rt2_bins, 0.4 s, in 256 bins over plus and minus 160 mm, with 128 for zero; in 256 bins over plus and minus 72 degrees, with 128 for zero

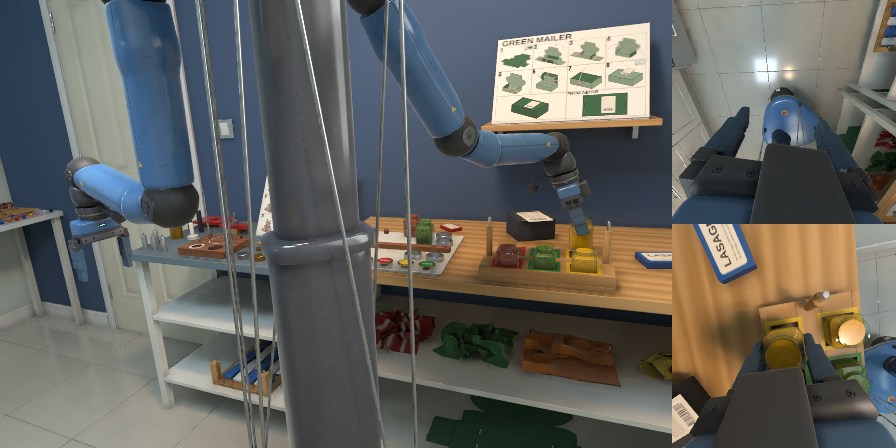R 65 -782 918, -24 -24 -94, -70 71 0, 55. L 345 374 946, 0 0 -100, 52 -86 0, 94. Base. Camera -803 215 1284, 91 -33 -26, -36 -93 -7

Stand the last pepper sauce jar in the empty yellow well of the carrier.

0 125 126 127 128 128 128 120 128 128 128 128 128 128 0 128 128 128
